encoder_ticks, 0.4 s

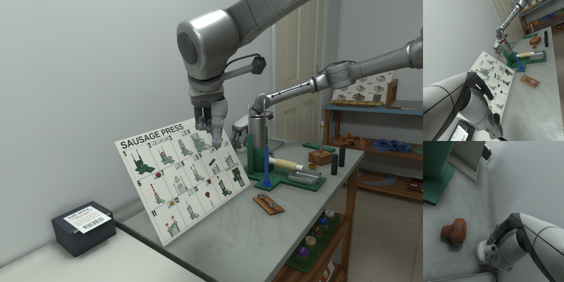R joints 68 33 -76 55 92 -36 -35, 838 -164 780, 20 -11 -97, 49 87 0, 16, tips 16 32 134, 26 63 135, 7 67 135, -11 44 70. L joints 76 115 -82 124 122 -43 -30, 471 467 1023, 0 0 -100, -71 70 0, 20, tips 16 -25 122, 17 -76 123, 7 -47 80, -11 -43 71. Torso joints 692. Base. Camera 108 899 1202, 63 -72 -30, -77 -64 -7
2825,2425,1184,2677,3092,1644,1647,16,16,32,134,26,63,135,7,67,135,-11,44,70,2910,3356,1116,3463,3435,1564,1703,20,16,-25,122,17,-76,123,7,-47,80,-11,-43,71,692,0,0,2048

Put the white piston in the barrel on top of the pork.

2840,2453,1176,2728,3067,1636,1704,1,17,44,131,25,57,133,7,62,133,-11,44,66,2910,3356,1116,3463,3435,1564,1703,19,16,-25,122,17,-76,123,7,-47,80,-11,-43,71,692,0,0,2048
